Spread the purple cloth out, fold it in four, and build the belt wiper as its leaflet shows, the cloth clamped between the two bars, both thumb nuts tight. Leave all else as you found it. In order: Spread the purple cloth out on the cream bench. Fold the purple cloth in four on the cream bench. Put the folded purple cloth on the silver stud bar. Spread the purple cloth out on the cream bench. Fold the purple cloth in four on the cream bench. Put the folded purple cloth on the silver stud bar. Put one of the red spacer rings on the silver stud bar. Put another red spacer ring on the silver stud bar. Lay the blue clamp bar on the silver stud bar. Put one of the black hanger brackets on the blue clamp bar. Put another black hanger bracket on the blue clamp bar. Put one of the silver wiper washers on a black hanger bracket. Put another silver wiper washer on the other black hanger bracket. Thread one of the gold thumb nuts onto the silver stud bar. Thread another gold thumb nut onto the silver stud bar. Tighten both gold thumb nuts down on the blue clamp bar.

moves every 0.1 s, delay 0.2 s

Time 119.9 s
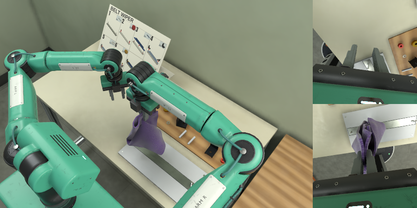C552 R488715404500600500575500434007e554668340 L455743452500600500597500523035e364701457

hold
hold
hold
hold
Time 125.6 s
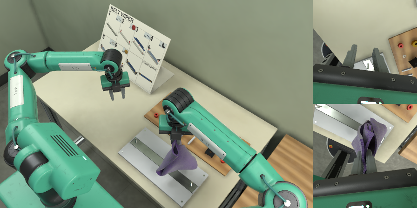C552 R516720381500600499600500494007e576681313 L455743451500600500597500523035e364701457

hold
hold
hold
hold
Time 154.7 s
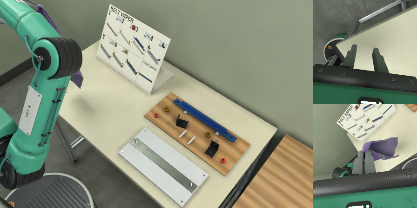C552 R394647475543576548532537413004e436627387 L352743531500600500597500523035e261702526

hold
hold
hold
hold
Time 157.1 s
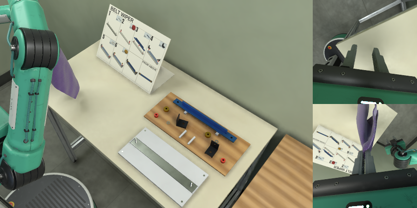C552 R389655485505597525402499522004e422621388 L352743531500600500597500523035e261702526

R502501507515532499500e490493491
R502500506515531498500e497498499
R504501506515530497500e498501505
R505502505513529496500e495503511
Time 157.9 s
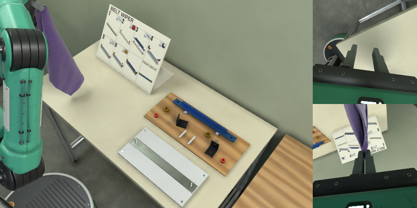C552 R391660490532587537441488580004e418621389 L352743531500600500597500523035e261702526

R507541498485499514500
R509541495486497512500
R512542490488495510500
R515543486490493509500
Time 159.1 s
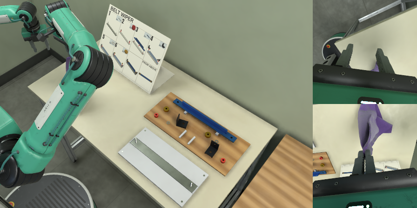C552 R415711474500600500418500558004e457646392 L355744529500600500595500530052e264702527

R536529466500482499500 L542508474499472501500
R535529466500482499500e528521469 L543508472499471501500e549496508
R535529466500482500500e525521467 L544508472499470501500e551495506
R535529466499483500500 L545507472499470501500
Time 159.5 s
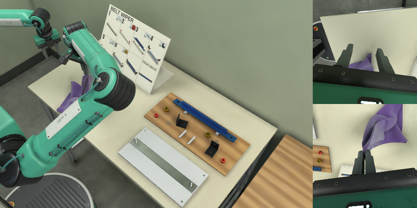C552 R430724461500600501406500535004e471654379 L372747520497600498577504564052e282701532

R535528467500483500500 L545508471498470501500
R533527469500484500500 L544508472498470501500
R527522474500487500500 L542507473498471500500
R518516481499490499500 L539506475499474500500
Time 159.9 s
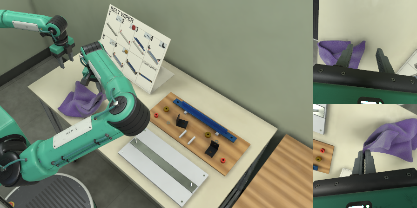C552 R445737448500600500401500512004e481665364 L391751509497600494543507590052e303701533

R509507490 L530505481499479500500e532499495
L520504487499485500500
L510501494499492499500
L503500497
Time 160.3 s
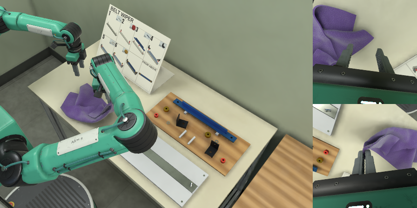C552 R451741443500600500400500503004e483669359 L405753501498600491513509599052e317700531

R499499500500499500500
hold
hold
hold
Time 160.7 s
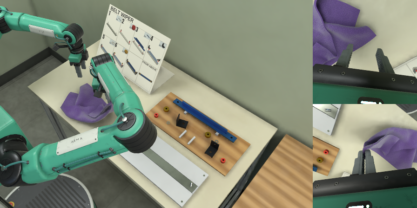C552 R450741443500600500400500503004e483669359 L406753501499600491511510599052e318701531

hold
R498499500 L498499500
hold
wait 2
L499508500500499500495
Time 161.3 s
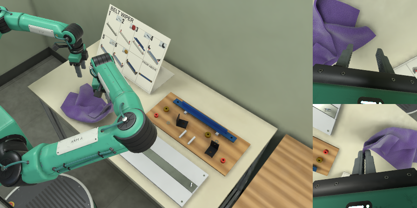C552 R450741443500600500400500503004e483669359 L406753501499600491511510599052e318701531

L499519501500498500500
R499499500 L498532502500497500500
L498539503500496500500
L498541503500496500500
L498537502500496499500
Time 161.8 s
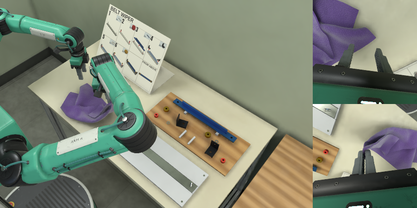C552 R450741443500600500400500503004e483669359 L405765502499600490507510599047e317707531

L499529501500497499500
L499521500500498500500
L499516500
L499514499
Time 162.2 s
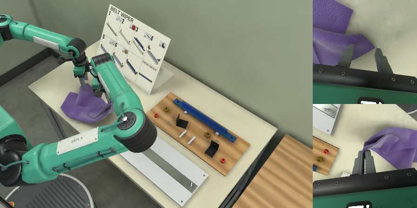C552 R450741443500600500400500503004e483669359 L405777503500600490503510599047e317713531

L499508499
hold
hold
hold
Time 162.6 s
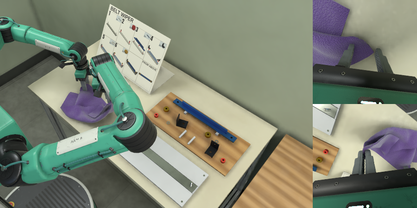C552 R450741443500600500400500503004e483669359 L405781503500600491503509600048e317715531

hold
L499503497500500500490
L499503495499500500490
L499503493499500500490
L499502493500500500490
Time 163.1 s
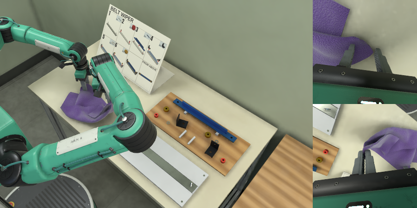C552 R450741443500600500400500503004e483669359 L405781502500600491502509600038e317715531

L498502491500500500490
L498502493500500500490
L498502494500500500490
L499502496500500500491
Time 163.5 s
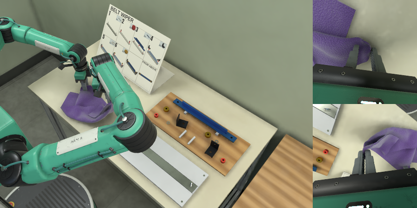C552 R450741443500600500400500503004e483669359 L405781500500600490502510600018e318715531

L499502496500500500492
L499502498500500500495
Le501498500
hold
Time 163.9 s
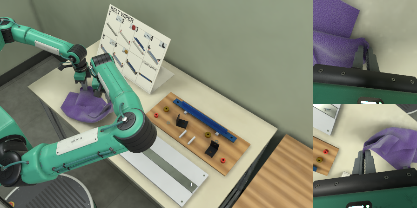C552 R450741443500600500400500503004e483669359 L405781499500599490502510599005e318715531

hold
hold
hold
R498498498 L496492499501500500500
R497497497 L493479499502499500500
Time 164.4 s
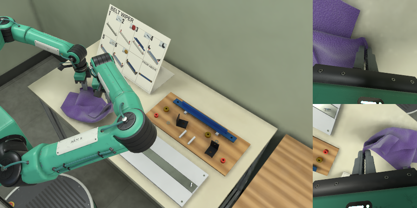C552 R450741443500600500400500503004e483669359 L405781499500599490502510599005e318714531

R495494496501501500500 L489462498503498500500
R493493495 L487449498503497500500
R493492494 L485443497504497500500
R493491494499501500500e497493499 L484440497504497500500
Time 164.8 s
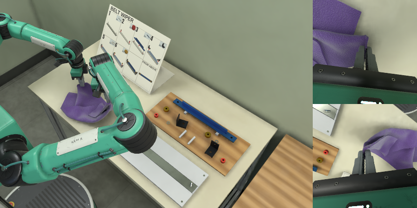C552 R449739442500600500400500504004e483668358 L402768498500600493500507600004e315707532

R491488493 L480441496504496501500
R489485492500501500500 L475442496503495501500e484468498
R486479489500501500500 L469445495502494500500e477471498
R484474487500502500500 L464449493502494500500e472474498
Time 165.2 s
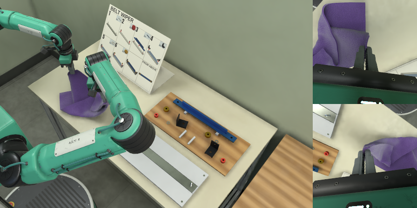C552 R445735439500600500400500505004e482665356 L394744496500600499494501600004e308694532

R482469485500502500500 L458453492501493501500
R481466485500503500500 L455457492500493501500
R481466485 L455460492500493501500
R482468486499502500500 L458464493500493501500
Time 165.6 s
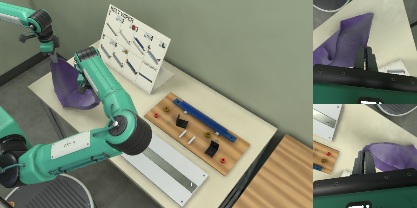C552 R439723433500600500400500509004e479660351 L377724493501600500485500599004e295685530

R486475488499502500500 L467472494500494501500
R490483492e493490496 L477480495500496501500
R495491495e496494498 L488489497
L496496499499499500500
